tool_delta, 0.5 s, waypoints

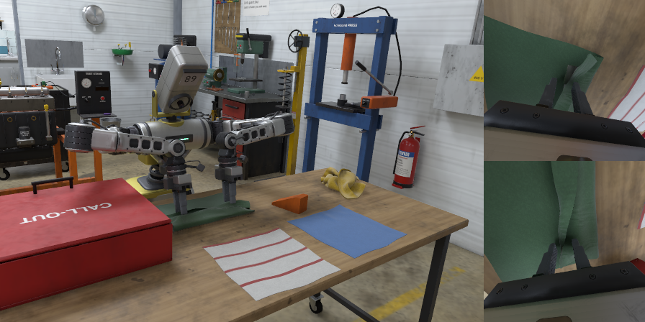R -175 541 1213, 15 97 -21, 56 -26 -79, 30. L -16 529 1303, 10 98 -15, 57 -18 -81, 30. Base. Camera 573, 1 28 96, 100 -5 0

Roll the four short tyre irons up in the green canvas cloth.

R500477495510499500500 L500475499506500500500 B500500500
